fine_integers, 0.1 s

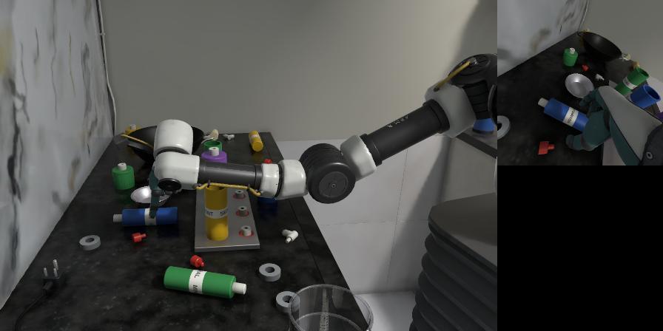R 626 -470 60, 24 -5 -97, -21 -98 0, 44, tips 15 7 124, 15 87 126, 7 44 74, -10 40 66, -21 39 59. Base. Camera 687 415 503, -29 -88 -37, -95 31 0
62610,-46992,6047,30764,-3246,3806,4399,1494,653,12445,1527,8700,12566,665,4404,7356,-970,3997,6566,-2117,3934,5917,0,0,0

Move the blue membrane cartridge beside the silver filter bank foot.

63578,-47481,3816,30766,-3242,3806,3269,1494,1753,12444,1527,7700,12566,665,4404,7156,-970,4097,6366,-2117,3934,5717,3,3,2
